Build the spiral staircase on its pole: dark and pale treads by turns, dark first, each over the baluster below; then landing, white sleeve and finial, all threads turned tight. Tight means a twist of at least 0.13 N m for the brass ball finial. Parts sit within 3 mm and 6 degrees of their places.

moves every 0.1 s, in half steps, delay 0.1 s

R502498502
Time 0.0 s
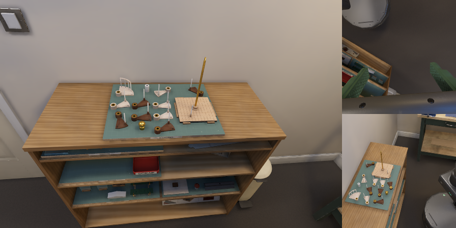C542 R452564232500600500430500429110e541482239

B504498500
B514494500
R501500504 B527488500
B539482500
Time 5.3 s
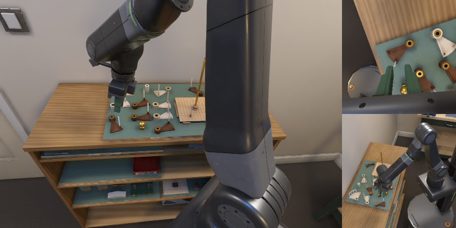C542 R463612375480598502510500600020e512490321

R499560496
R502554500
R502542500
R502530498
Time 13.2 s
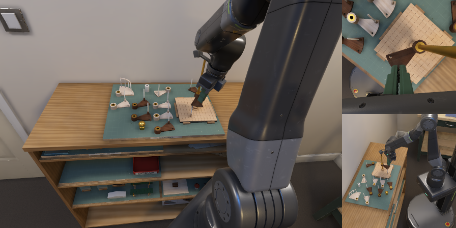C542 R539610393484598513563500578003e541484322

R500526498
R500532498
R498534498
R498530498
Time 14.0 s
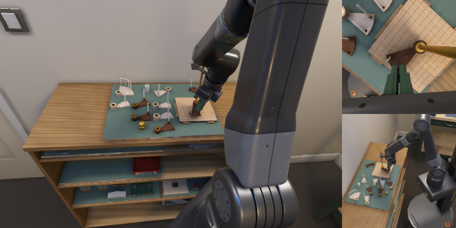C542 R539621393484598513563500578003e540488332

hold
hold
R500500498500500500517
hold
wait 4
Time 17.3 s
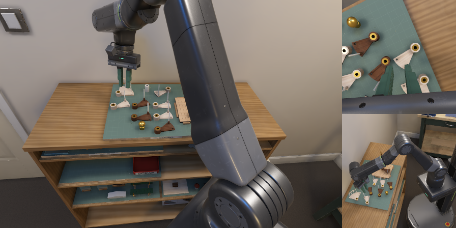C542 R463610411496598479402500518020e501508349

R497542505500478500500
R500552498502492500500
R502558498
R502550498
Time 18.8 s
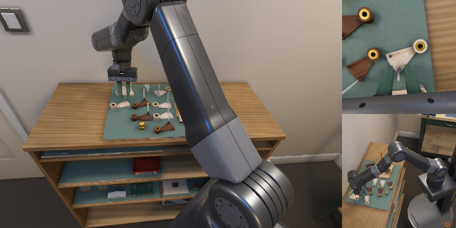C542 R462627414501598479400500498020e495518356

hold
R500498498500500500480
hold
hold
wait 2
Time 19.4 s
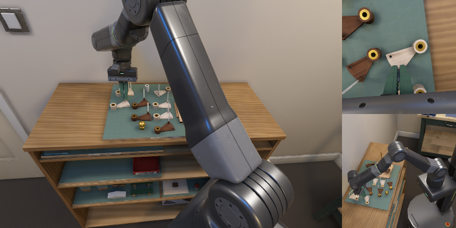C542 R462627414501598479400500498003e495518356

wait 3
R510466496500504500500
R521434494500512500500
R543414488500526500500
R564416483500540500500
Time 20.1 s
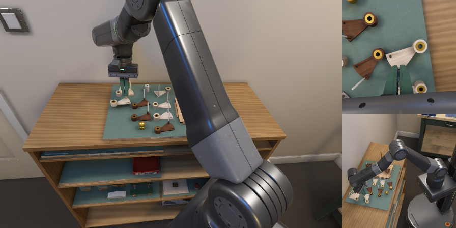C542 R464618413499598479400500505003e501511352

R580422480500548500500
R587430477500552500500
R589436476500556500500
R590436478500556500500
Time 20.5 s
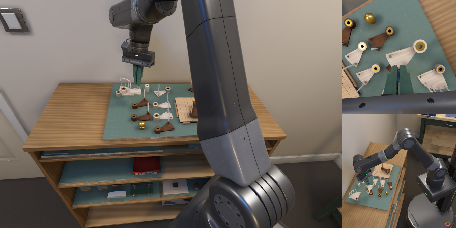C542 R482602409491598481408500540003e516497342

R588434478498556500500
R586432479498554498500
R586430479500554498500
R586428479500552498500
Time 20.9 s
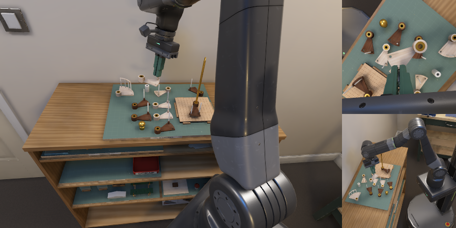C542 R500588404484598486433500574003e530488330

R588426478500552500500
R588426478500552500500
R588426478500552500500
R586430481500552498500
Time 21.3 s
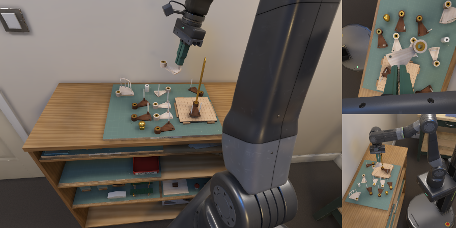C542 R517575401480598492462500592003e538484319

R582444481500552498500
R574458483500550500500
R557478488500544500500
R537494493500534498500
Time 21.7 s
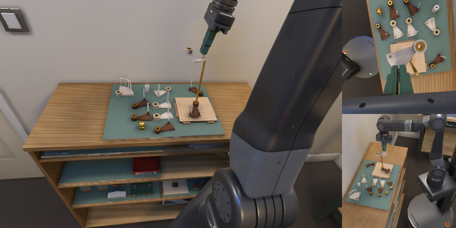C542 R536562396478598501504500600003e544481306

R518500499500520498500
hold
hold
hold
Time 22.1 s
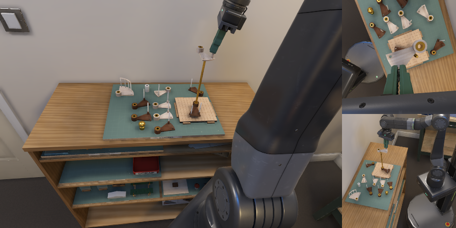C542 R540562396479598503517500599003e545481305

hold
hold
R498500498
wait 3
R510500496
R521502492
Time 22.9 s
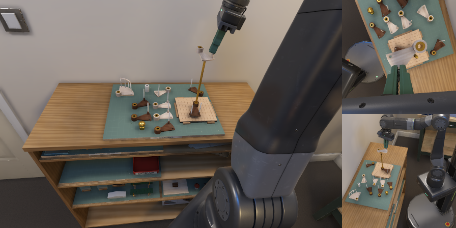C542 R540562396479598503516500599003e545481305

R525504492
R521506494
R515508495
R510508496
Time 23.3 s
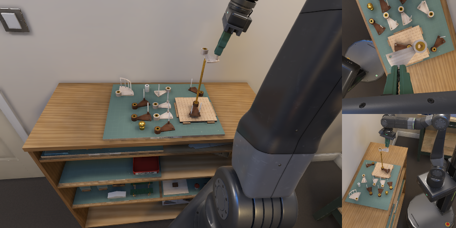C542 R544563395479598503517500599003e545480304

R504510497
R500512498
R500514498
R500514498
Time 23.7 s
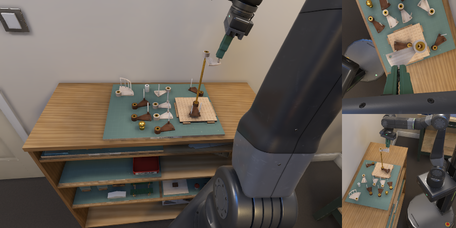C542 R546566395479598503516500599003e545481305

R500516498
R498520500
R498528498
R500538498
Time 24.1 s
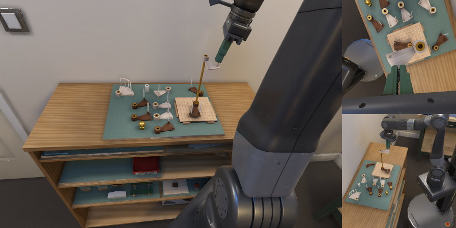C542 R546570395479598503516500599003e545481307

R500552500
R500566500
R498572500
R500572498
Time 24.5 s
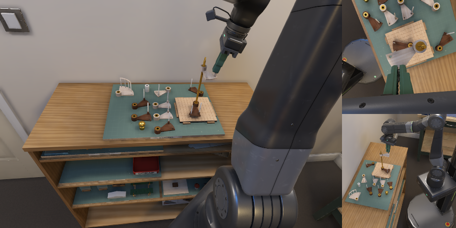C542 R546582395479598503516500599003e545482313

R500570498
R500566498
R498556498
R498544498
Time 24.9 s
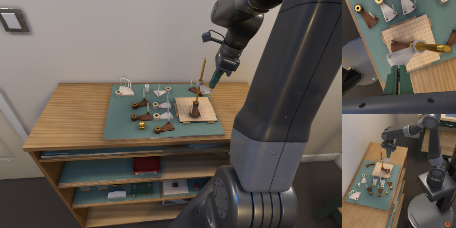C542 R546596395479598503516500599003e545483319

R500532498
R500524498
R500520498
R498518498
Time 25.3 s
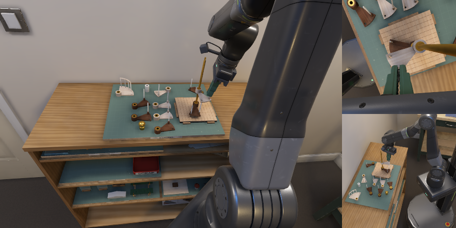C542 R546604395479598503516500599003e545485325

R498522498
R500528498
R500532498
R500532498
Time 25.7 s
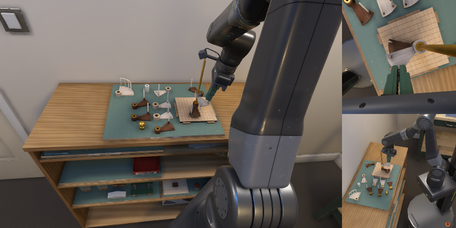C542 R546610395479598503516500599003e544487329

R500528498
R500522498
R500514498
R500510498
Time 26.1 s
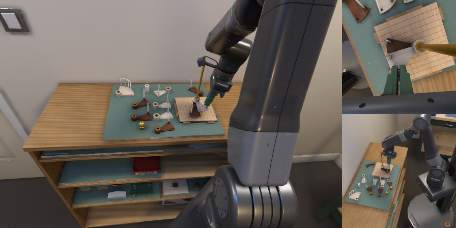C542 R546616395479598503516500599003e544488333

R500506498
hold
hold
R498500498500500500517
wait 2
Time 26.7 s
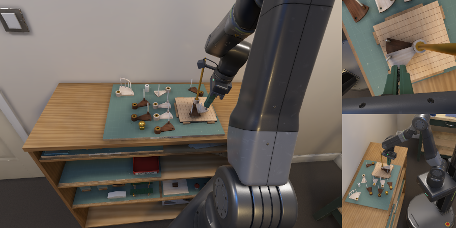C542 R546617395479598504516500599003e544489334

hold
hold
hold
hold
hold
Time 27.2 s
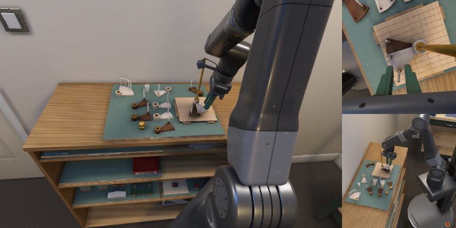C542 R546617395479598504516500599020e544489334

R510468496500496500500
R517436495500492500500
R515406493500484500500
R505392493500472500500
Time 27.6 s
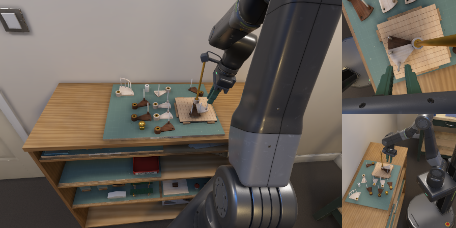C542 R548605395479598502510500599020e545485326

R484392493500460500500
R462404490500450500500
R436428485500446500500
R417458478498444500500
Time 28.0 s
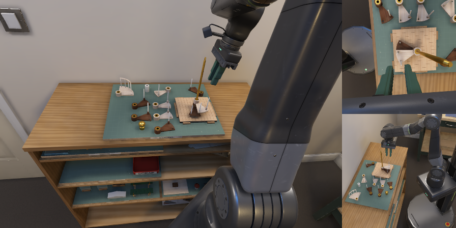C542 R541585393479598495476499597020e544482315

R404490476498446500500
R397516478500448500500
R395534482500452500500
R395546490500454502500
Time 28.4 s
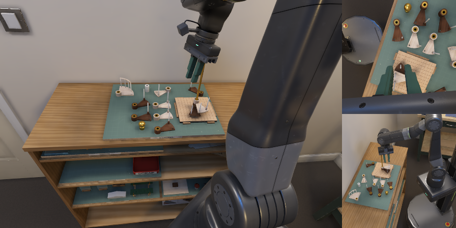C542 R520587388484598488441500581020e538483316

R397554502500456502500
R400556509500456500500
R406560519500454500500
R415564523500454502500
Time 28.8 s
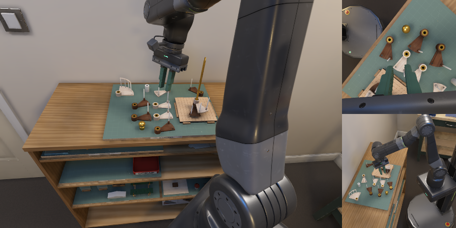C542 R498599390489598482417501556020e526488328

R433566524500454502500
R454564518500456502500
R477562508500468502500
R492558501500484502500
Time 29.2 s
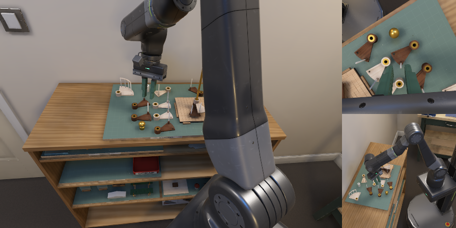C542 R487613395494598480404500529020e515496339

R500556498500494502500
R502556500502498500500
R502548500
R502536498
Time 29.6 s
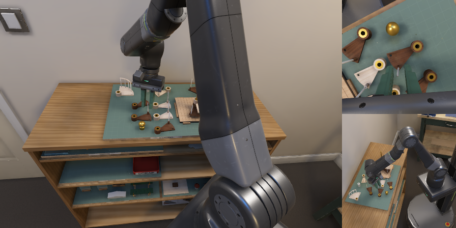C542 R487625395495598480403500526020e511501345

R502518498
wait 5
R502498498
hold
hold
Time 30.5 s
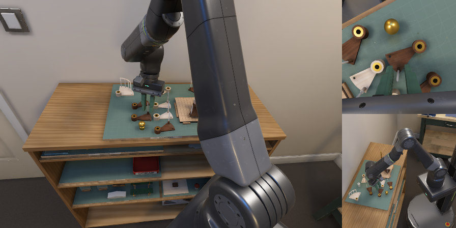C542 R488627395495598480403500526020e510502346

hold
R502498498500500500480
hold
hold
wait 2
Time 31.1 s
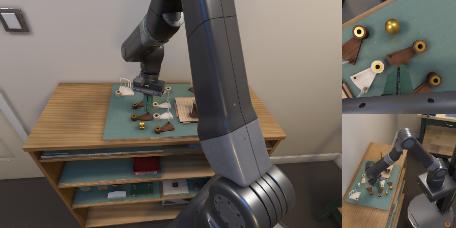C542 R488627395495598480403500526003e510502346

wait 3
R506466499500502500500
R516434499500506500500
R536410500500516502500
R557406502500526500500
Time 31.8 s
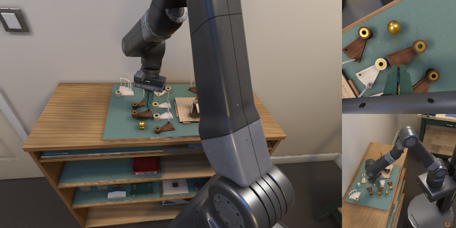C542 R490618395494598480404500529003e516496340

R574406503500534500500
R582412502500538500500
R586414501500540500500
R584414502498540498500
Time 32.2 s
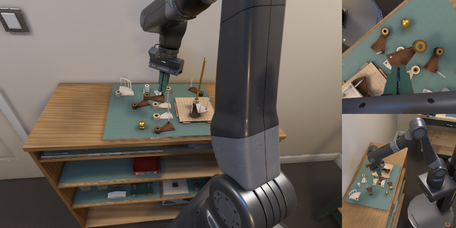C542 R504601396489598482413499549003e527490332

R580410502498538498500
R578408503500536500500
R578408503500536500500
R580410502500536498500
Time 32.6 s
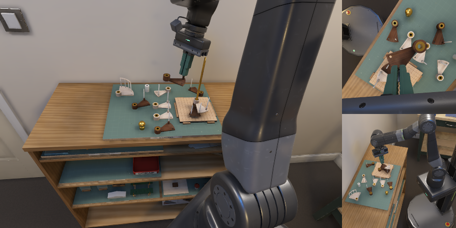C542 R521582396484598485431500572003e537484321

R578420505500536498500
R574432507500534500500
R560456508500532500500
R544478508500528498500
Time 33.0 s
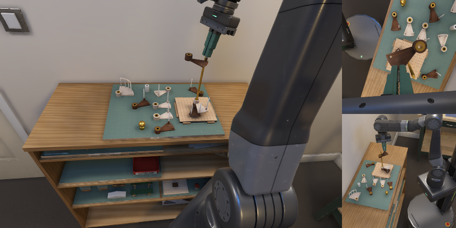C542 R540563398481598491455500589003e544482314

R523494504500516498500
R506498501500506500500
hold
hold
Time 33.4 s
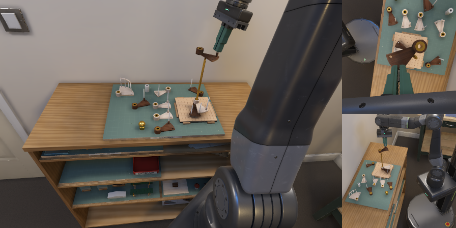C542 R544562399480598492465500594003e545482314

hold
hold
hold
R497500496
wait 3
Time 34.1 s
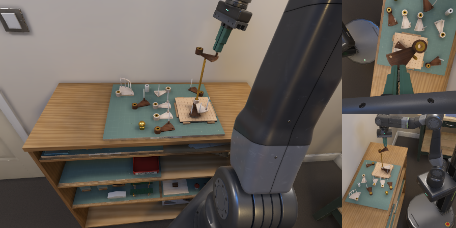C542 R544562399480598492465500594003e545482314

R513500502
R525502506502500500500
R527504505
R523504504
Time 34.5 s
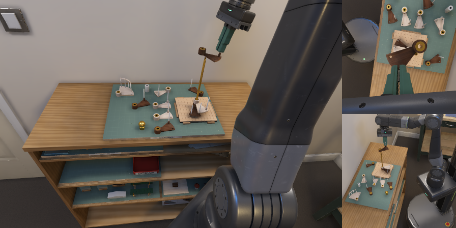C542 R547562400480598493465500594003e545482315

R517506503
R510508500
R504510499
R500512498
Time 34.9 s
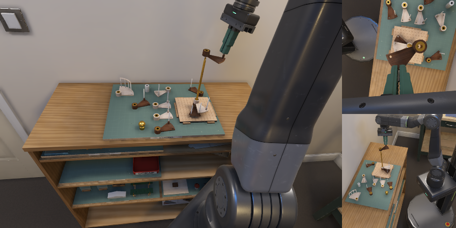C542 R551564400480598493465500594003e546483316

R500514498
R500516498
R500518498
R498520498
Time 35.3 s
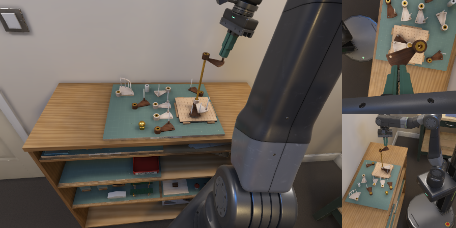C542 R551568401480598493465500594003e546483317

R498530498
R499542496
R500558498
R500570498
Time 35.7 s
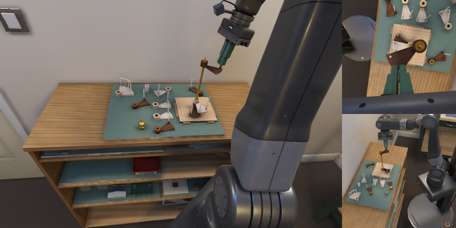C542 R551577400480598493465500594003e546484321

R498574498
R498572498
R500562498
R500550498
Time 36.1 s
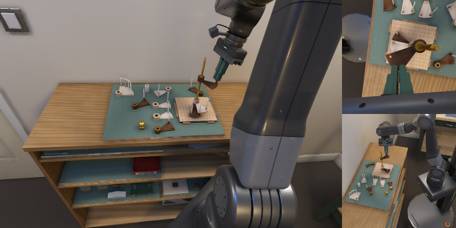C542 R551593401480598493465500594003e546486328

R500538498
R497528496
R497522496
R500520498
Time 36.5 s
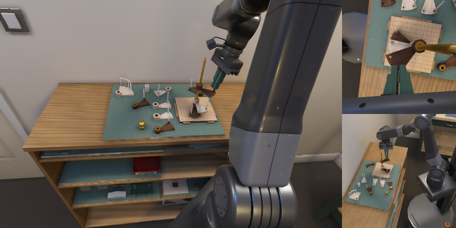C542 R551600401480598493465500594003e546487331

R500522498
R500526498
R498532498
R498534498
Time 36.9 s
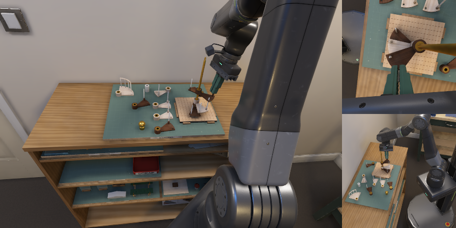C542 R551606401480598493465500594003e546489335

R500528498
R499522496
R497516496
R498512498
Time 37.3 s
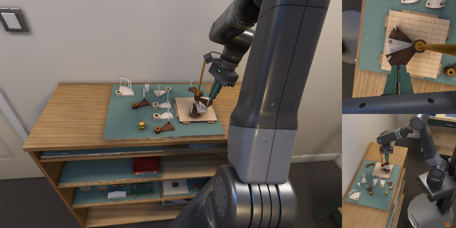C542 R551611400480598493465500594003e546491338

hold
hold
hold
R500500498500500500517
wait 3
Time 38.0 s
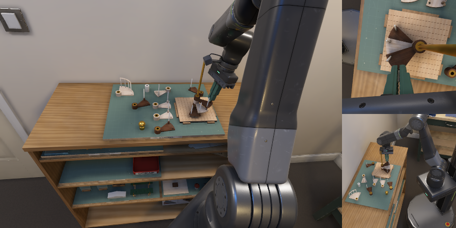C542 R551612400480598493465500594003e546491339

hold
hold
hold
hold
R515470505500492500500
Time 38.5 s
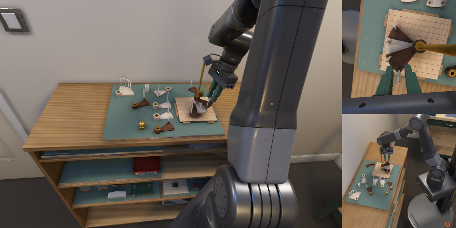C542 R551612401480598493465500594020e546491339

R529442515500482500500
R531438527500460500500
R519452537500442500500
R485470551500436500500
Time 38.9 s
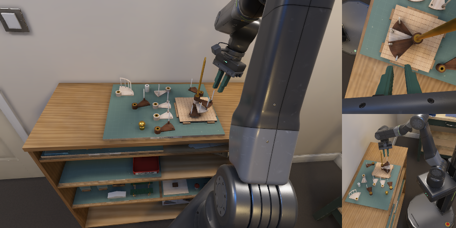C542 R556602405482598489446500584020e547490338

R448482560500440500500
R413490562500452500500
R394494557500462500500
R384500545500470500500
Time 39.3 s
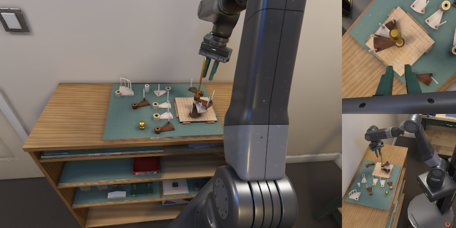C542 R540598420489598482415500553020e539497349

R381504527500476500500
R391510495502476500500
R406516462502476502500
R428526425500474502500
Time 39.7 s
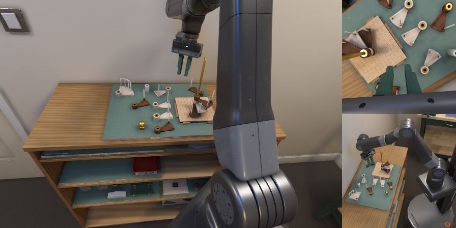C542 R517601420493598480407501536020e528499350

R446534404500472502500
R467538404500472502500
R482542420500476500500
R493548450500484500500
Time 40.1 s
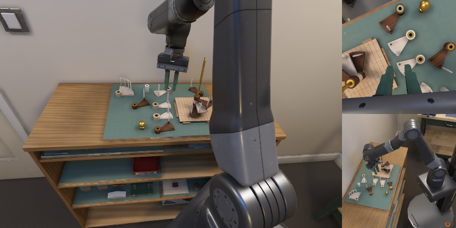C542 R509609401497598479401500517020e524495342

R498554478500490500500
R501558492
R501560496500498500500
R502550498
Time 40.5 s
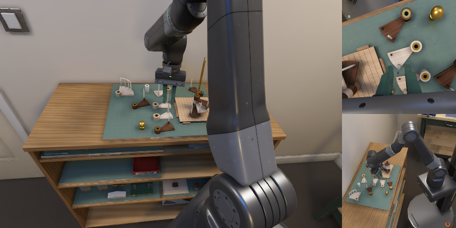C542 R508622399498598479401500512020e521498346

R500538500
R500520498
hold
hold
